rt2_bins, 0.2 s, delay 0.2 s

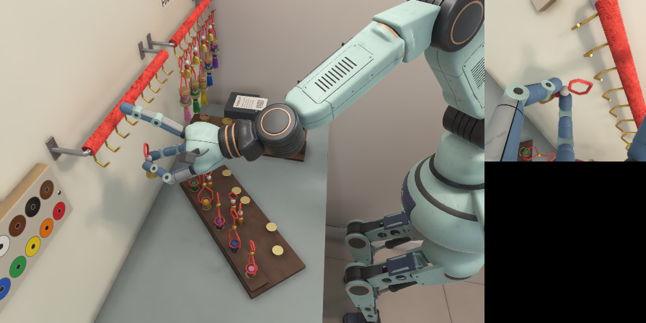R 653 382 1120, 94 14 -32, 28 -84 47, 77, tips 0 -13 146, 97 55 127, -12 7 147. Base. Camera 379 804 1564, 16 -70 -69, -97 -23 0

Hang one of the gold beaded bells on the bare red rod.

0 129 128 128 128 128 128 124 128 128 128 128 128 128 128 128 128 128 128 128
